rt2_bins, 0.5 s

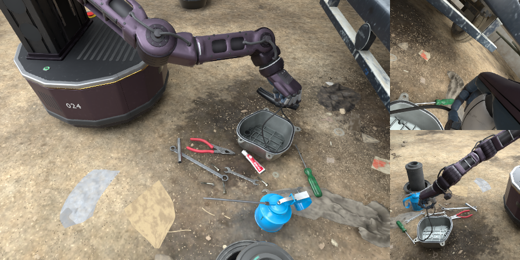R 663 -248 199, 10 -6 -99, 82 -55 11, 0, tips 14 33 91, 16 45 92, 6 38 54, -9 35 48, -18 35 44. Camera 442 -758 675, -6 64 -77, 100 8 -1

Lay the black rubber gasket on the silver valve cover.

0 100 144 89 132 135 112 255 128 128 128 128 128 128 128 128 128 128 128 128 128 128 128
